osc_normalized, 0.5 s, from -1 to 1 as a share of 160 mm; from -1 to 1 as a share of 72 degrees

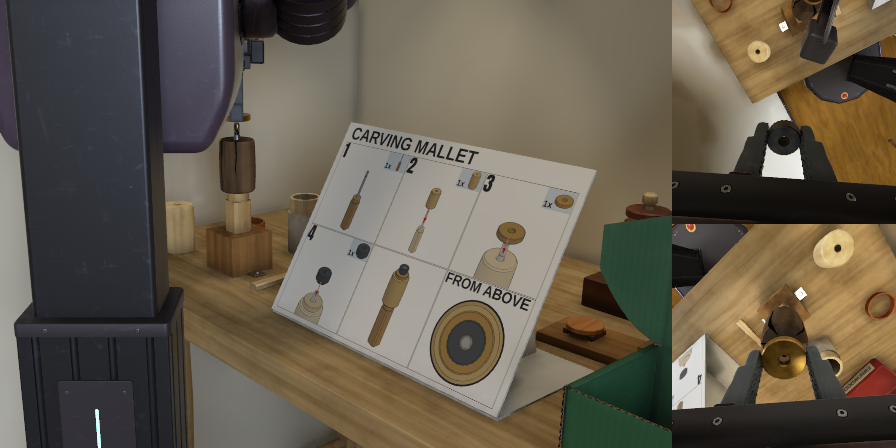R 366 -113 264, 0 0 -100, 100 7 1, 43. L 377 59 422, 0 0 -100, -99 -12 0, 30. Base. Camera -1010 -226 470, 96 -3 -27, -3 -100 1

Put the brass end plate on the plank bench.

[0.423, -0.034, -0.070, 0.002, 0.002, -0.115, 0.45, 0.002, 0.001, -0.001, 0.000, 0.000, 0.000, 0.63, 0.000, 0.000, 0.000]
